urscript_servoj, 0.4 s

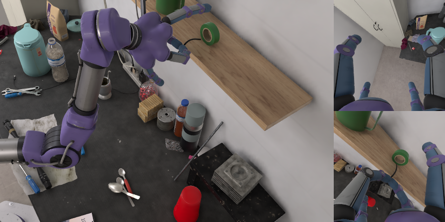R joints 80 45 81 77 -132 137, 656 -652 681, 81 -23 -53, -28 -96 0, 0, tips 0 -7 164, 121 0 174, 1 8 164, -121 0 175. L joints 52 131 109 -105 116 -84, 319 555 712, 59 33 -73, 58 -81 10, 195, tips 0 110 179, 110 0 179, 0 -110 179, -110 0 179. Camera 69 -1024 1268, 52 35 -78, 63 -77 7
servoj([1.3973, 0.7852, 1.4121, 1.3499, -2.3094, 2.3910]) # right
rq_move(255) # right
set_thumb([0.000, -0.007, 0.164]) # right
set_index([0.121, 0.000, 0.174]) # right
set_middle([0.001, 0.008, 0.164]) # right
set_ring([-0.121, 0.000, 0.175]) # right
servoj([0.9006, 2.2825, 1.9036, -1.8378, 2.0251, -1.4724]) # left
rq_move(0) # left
set_thumb([0.000, 0.110, 0.179]) # left
set_index([0.110, 0.000, 0.179]) # left
set_middle([0.000, -0.110, 0.179]) # left
set_ring([-0.110, 0.000, 0.179]) # left

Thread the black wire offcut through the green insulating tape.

set_thumb([0.000, -0.002, 0.160]) # right
set_index([0.122, 0.000, 0.174]) # right
set_middle([0.000, 0.001, 0.159]) # right
